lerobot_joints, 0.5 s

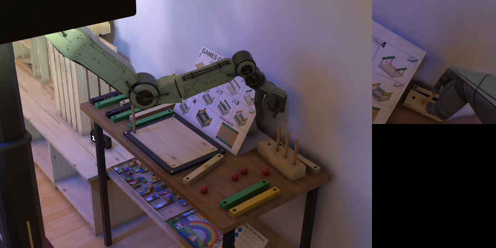R joints 28 39 70 8 -74 -13, 745 -307 197, -1 1 -100, 97 -26 -1, 15, tips 19 33 149, 20 81 151, 8 53 90, -13 48 80. Torso joints 745. Base. Camera -605 -1615 1289, 51 68 -52, 80 -60 0
{"j1.pos": 28.5, "j2.pos": 38.8, "j3.pos": 70.4, "j4.pos": 8.4, "j5.pos": -74.0, "j6.pos": -13.3, "grip.pos": 13, "thumb_x.pos": 19.4, "thumb_y.pos": 33.1, "thumb_z.pos": 148.5, "index_x.pos": 19.9, "index_y.pos": 81.1, "index_z.pos": 151.1, "middle_x.pos": 8.2, "middle_y.pos": 52.6, "middle_z.pos": 89.6, "ring_x.pos": -13.4, "ring_y.pos": 47.9, "ring_z.pos": 79.6, "t1.pos": 744.9, "forward.pos": 0.0, "left.pos": 0.0, "turn_left.pos": 0.0}

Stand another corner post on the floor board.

{"j1.pos": 30.0, "j2.pos": 44.8, "j3.pos": 56.1, "j4.pos": 9.2, "j5.pos": -64.8, "j6.pos": -15.4, "grip.pos": 13, "thumb_x.pos": 19.4, "thumb_y.pos": 32.8, "thumb_z.pos": 148.5, "index_x.pos": 19.3, "index_y.pos": 81.4, "index_z.pos": 151.0, "middle_x.pos": 8.2, "middle_y.pos": 52.6, "middle_z.pos": 89.5, "ring_x.pos": -13.4, "ring_y.pos": 48.6, "ring_z.pos": 78.9, "t1.pos": 744.9, "forward.pos": 0.0, "left.pos": 0.0, "turn_left.pos": 0.0}
